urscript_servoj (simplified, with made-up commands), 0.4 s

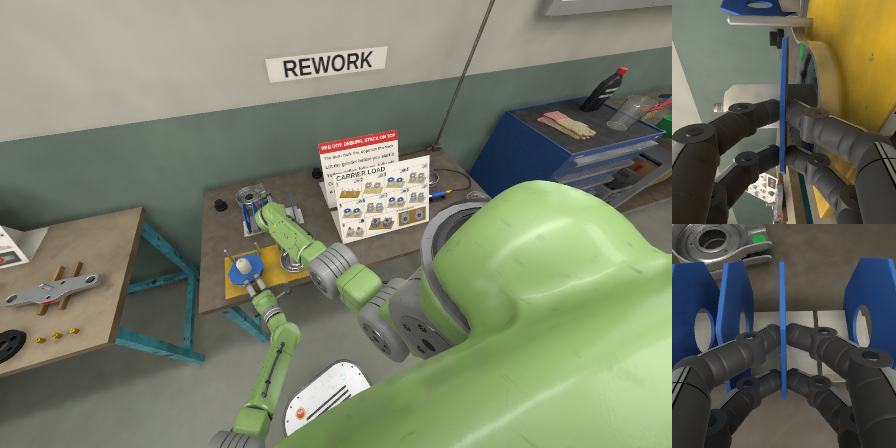R joints -7 15 42 24 141 48 -65, 748 -190 115, 67 -21 -71, -30 -95 0, 0, tips 18 -7 146, 18 7 146, -18 7 146, -18 -7 146. L joints -42 -2 9 55 58 55 -72, 551 7 59, 99 5 -13, -13 -1 -99, 0, tips 18 6 146, 18 -8 146, -18 -8 146, -18 7 146. Torso joints 835. Base. Camera 94 -43 854, 49 -35 -80, -57 -82 0
right: servoj([-0.1211, 0.2635, 0.7371, 0.4117, 2.4692, 0.8457, -1.1348])
right: rq_move(255)
right: set_thumb([0.018, -0.007, 0.146])
right: set_index([0.018, 0.007, 0.146])
right: set_middle([-0.018, 0.007, 0.146])
right: set_ring([-0.018, -0.007, 0.146])
left: servoj([-0.7409, -0.0388, 0.1513, 0.9606, 1.0104, 0.9664, -1.2646])
left: rq_move(255)
left: set_thumb([0.018, 0.006, 0.146])
left: set_index([0.018, -0.008, 0.146])
left: set_middle([-0.018, -0.008, 0.146])
left: set_ring([-0.018, 0.007, 0.146])
set_torso([0.835])
set_base([0.000, 0.000, 0.0000])

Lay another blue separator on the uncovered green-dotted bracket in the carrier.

right: servoj([-0.1532, -0.0544, 1.0531, 0.5600, 2.4072, 0.9383, -1.3530])
right: set_thumb([0.018, 0.008, 0.138])
right: set_index([0.018, -0.016, 0.133])
right: set_middle([-0.018, -0.017, 0.132])
right: set_ring([-0.018, 0.016, 0.133])
left: servoj([-0.7559, -0.0463, 0.1466, 0.9686, 1.0110, 0.9838, -1.2687])
left: rq_move(250)
left: set_thumb([0.018, 0.008, 0.146])
left: set_index([0.018, -0.011, 0.146])
left: set_middle([-0.018, -0.009, 0.146])
left: set_ring([-0.018, 0.009, 0.146])
set_base([0.000, 0.000, -0.0002])
